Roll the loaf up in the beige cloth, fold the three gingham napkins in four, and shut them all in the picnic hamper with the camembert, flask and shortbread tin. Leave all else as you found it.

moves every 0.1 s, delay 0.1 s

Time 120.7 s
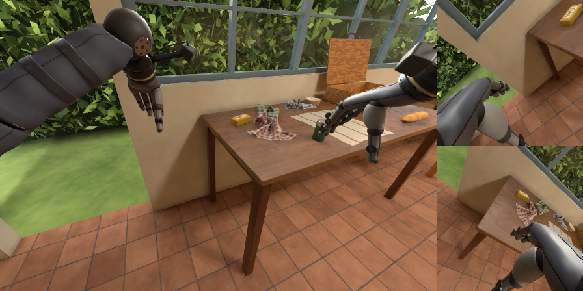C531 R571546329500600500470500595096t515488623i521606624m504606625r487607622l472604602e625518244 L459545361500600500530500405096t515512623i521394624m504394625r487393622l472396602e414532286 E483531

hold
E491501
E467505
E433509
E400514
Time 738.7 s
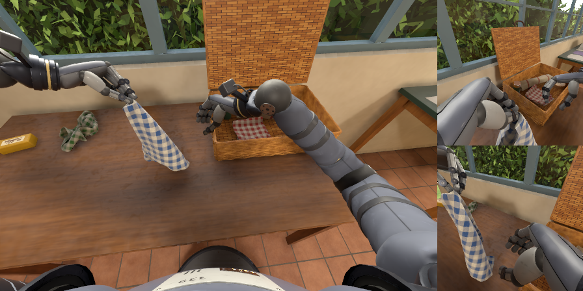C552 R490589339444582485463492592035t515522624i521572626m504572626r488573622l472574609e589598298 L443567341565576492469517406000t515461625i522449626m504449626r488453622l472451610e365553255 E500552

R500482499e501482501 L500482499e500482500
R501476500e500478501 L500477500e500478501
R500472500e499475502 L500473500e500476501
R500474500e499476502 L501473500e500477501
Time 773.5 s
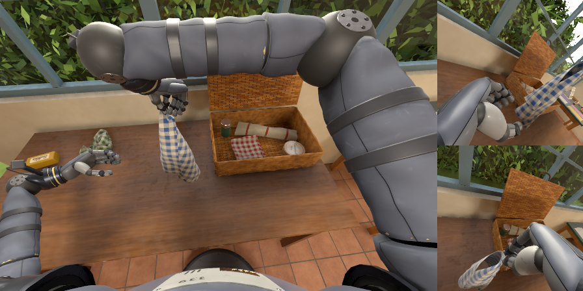C552 R466574338484598508548500588000t516541624i521552626m504547625r488547622l472549609e542527313 L410623324596526494494500400041t515481624i521425626m504426625r487426622l472424609e397619233 E500552

hold
hold
hold
hold
L502498500500499500500t500494500i500507500m500508500r500506500l500506500
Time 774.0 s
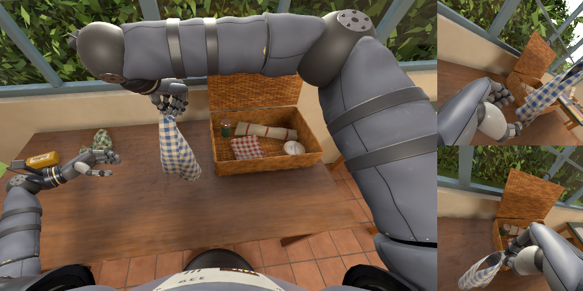C552 R466574338484598508548500588000t516541624i521552626m504547625r488547622l472549609e542527313 L410623324596526494494500400041t515481624i521425626m504426625r487426622l472424609e397619233 E500552

L504496501m500510500
L509492503500497499500t500494500i500507500m500505500r500506500l500505500
L515487505500496499500t500495500i500505500m500504500r500505500l500505500
L519484506500495499500t500496500m500502500
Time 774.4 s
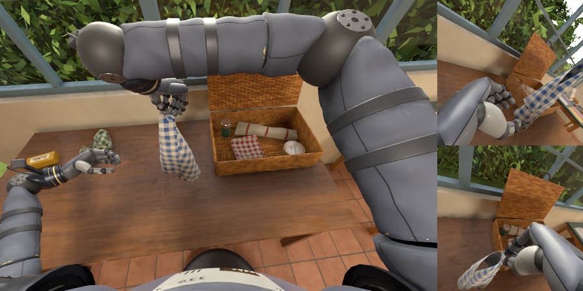C552 R466574338484598508548500588000t516541624i521552626m504547625r488547622l472549609e542527313 L412621325597525496496500400027t515475625i521432626m504434625r488431622l472429609e398619232 E500552

L520483506501494498500t500496499i500504499
L520483507501494498500t500498500i500501500
L520482507500494499500
L521482507500494499500i500499500
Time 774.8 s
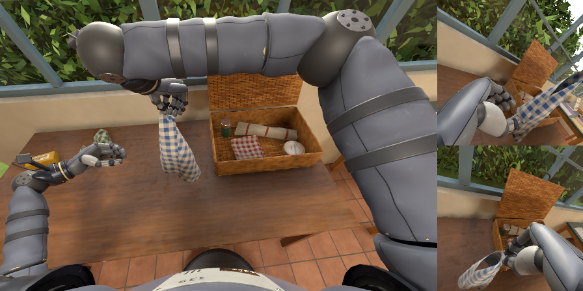C552 R466574338484598508548500588000t516541624i521552626m504547625r488547622l472549609e542527313 L419615328597524503503501400020t515471624i521436625m504436625r488435622l472433609e402622230 E500552

L521483506500494498500
L521483507500494498500
L521482507500494498500
L521482507501494498500
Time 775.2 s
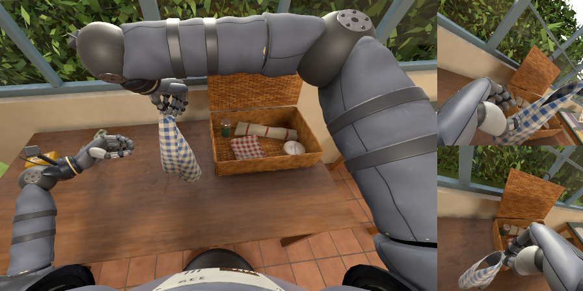C552 R466574338484598508548500588000t516541624i521552626m504547625r488547622l472549609e542527313 L429607332597521513513500401020t515471625i521436625m504436625r488435622l472433609e405623228 E500552

L520483507501494499500
L520482507500494499500
L520482506500494498500
L519483506500495498500
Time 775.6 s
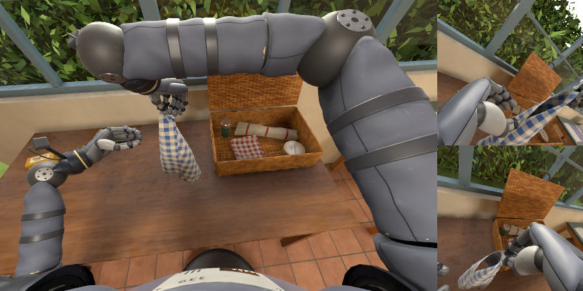C552 R466574338484598508548500588000t516541624i521552626m504547625r488547622l472549609e542527313 L438599335596520521522500402020t515471625i521436625m504436625r488435622l472433609e407624229 E500552

L517486505500495499500
L512490504
L506495502501498499500
hold
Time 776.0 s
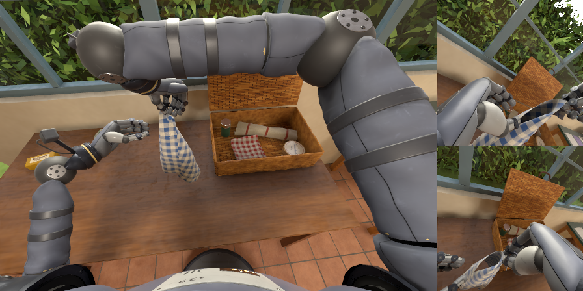C552 R466574338484598508548500588000t516541624i521552626m504547625r488547622l472549609e542527313 L444593338594518528528500404020t515471625i521436625m504436625r488435622l472433609e408626231 E500552

L501500500500500500500
hold
hold
Re500496501 L503500501e504494498
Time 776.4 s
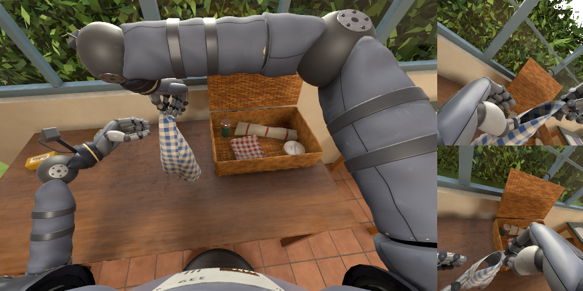C552 R466574338484598508548500588000t516541624i521552626m504547625r488547622l472549609e542527313 L445593338594517528529500404020t515471625i521436625m504436625r488435622l472433609e409626231 E500552

L507499503
L512499505
L515498507
L516497508
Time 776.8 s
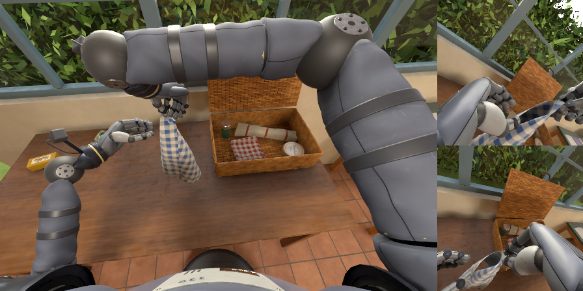C552 R466576338484598508548500588000t516541624i521552626m504547625r488547622l472549609e542528314 L448594339594517528529500404020t515471625i521436625m504436625r488435622l472433609e411627232 E500552

L516498508
L515500506
L514500504
L514500502
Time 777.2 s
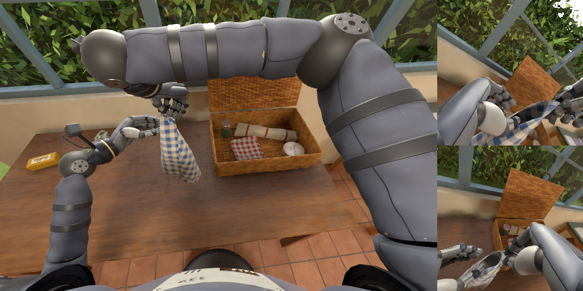C552 R466576338484598508548500588000t516541624i521552626m504547625r488547622l472549609e542528314 L455594342594517528529500404020t515471625i521436625m504436625r488435622l472433609e414628236 E500552

L514500502
L513502503
L510503503
L505507502
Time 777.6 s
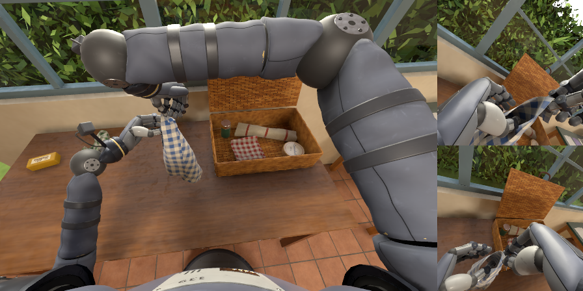C552 R466576338484598508548500588000t516541624i521552626m504547625r488547622l472549609e542528314 L460594343594517528529500404020t515471625i521436625m504436625r488435622l472433609e417629238 E500552

L500511501
L498513500
L498513499
L498514500
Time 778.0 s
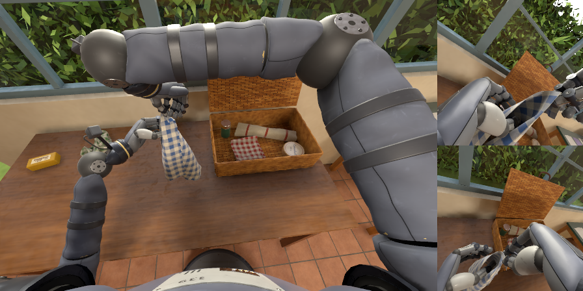C552 R466576338484598508548500588000t516541624i521552626m504547625r488547622l472549609e542528314 L461598344594517528529500404020t515471625i521436625m504436625r488435622l472433609e418630237 E500552

L498514500
L497513500
L497513500500499500500
L497514500
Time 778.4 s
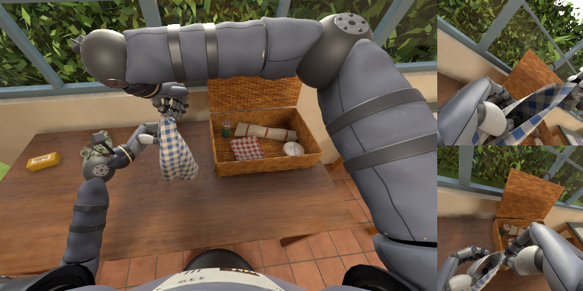C552 R466576338484598508548500588000t516541624i521552626m504547625r488547622l472549609e542528314 L460604344594517528529500404020t515471625i521436625m504436625r488435622l472433609e418630234 E500552

L496513500500498500500
L496513500
L496513499500498500500
L496513499500498500500
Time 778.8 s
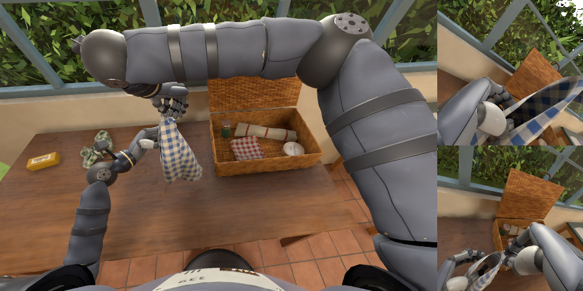C552 R466576338484598508548500588000t516541624i521552626m504547625r488547622l472549609e542528314 L459610344594517530531500405020t515471625i521436625m504436625r488435622l472433609e419630231 E500552

L496513499500498500500
L496513500500498500500
L496513500500498500500
L497510500
